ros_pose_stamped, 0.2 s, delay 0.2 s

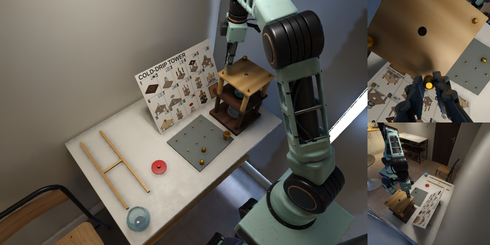R 516 -235 322, 0 0 -100, -75 66 -1, 18. Base. Camera 79 401 914, 45 -41 -80, -67 -75 1
pose: {position: {x: 0.5155, y: -0.2352, z: 0.3222}, orientation: {x: -0.413, y: 0.911, z: -0.003, w: 0.001}}
gripper: {position: 0.0184}
base: {forward: 0.0000, left: 0.0000, turn_left: 0.000}

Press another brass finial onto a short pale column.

pose: {position: {x: 0.5159, y: -0.2332, z: 0.3209}, orientation: {x: -0.413, y: 0.911, z: -0.005, w: 0.001}}
gripper: {position: 0.0090}
base: {forward: -0.0001, left: 0.0002, turn_left: -0.001}
